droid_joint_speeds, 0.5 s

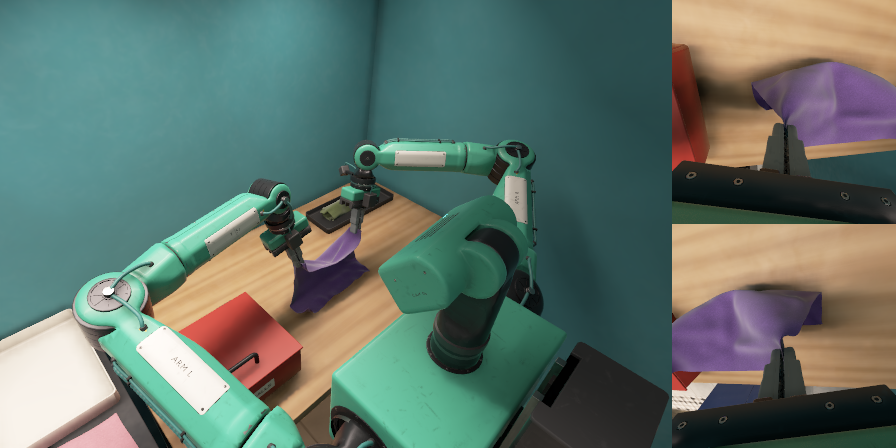R joints 122 59 -114 108 122 -84 45, 511 -284 163, -14 25 -96, -4 -97 -25, 3. L joints 104 15 -91 94 -66 80 -106, 514 -77 164, -14 -23 -96, -7 -97 25, 3. Torso joints 544. Base. Camera -63 374 841, 56 -56 -61, -69 -72 3

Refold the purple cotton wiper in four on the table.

[-0.18, -0.08, -0.02, -0.13, -0.21, 0.26, -0.12, 0.97, -0.08, -0.03, -0.13, -0.12, -0.25, -0.15, -0.14, 0.97, -0.002, 0.000, 0.000, 0.000]
